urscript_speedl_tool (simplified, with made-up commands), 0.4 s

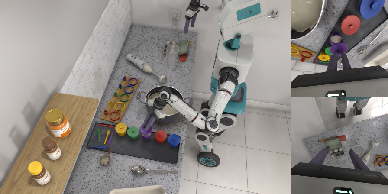R 309 1126 1568, -6 100 4, -58 0 -82, 85. L -10 1285 822, -43 86 -27, 51 -2 -86, 16. Base. Camera 2320, -1 77 63, 100 1 0

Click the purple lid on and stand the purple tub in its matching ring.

right: speedl(in_tool([0.000, 0.000, 0.000, 0.00, 0.00, 0.00]), a=5)
right: rq_move(86)
left: speedl(in_tool([0.013, -0.011, -0.011, -0.03, -0.01, -0.02]), a=5)
left: rq_move(255)
set_base([0.000, 0.000, 0.000])
